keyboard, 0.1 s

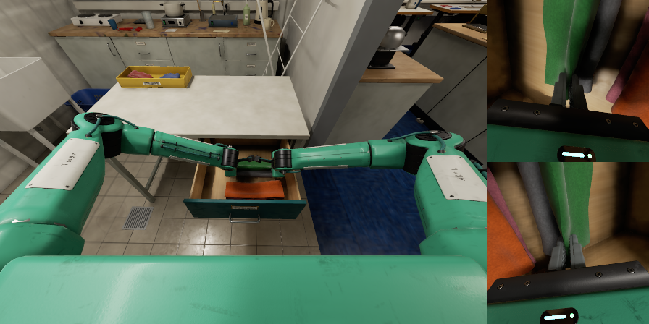R 149 649 472, 0 88 48, 1 -48 88, 8. L -54 652 478, 1 88 47, -1 47 -88, 6. Base. Head 0 52. Camera 1384, 0 79 62, 100 0 0

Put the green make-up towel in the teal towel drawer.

R> f1 s1 x3 L> f1 s1 x2
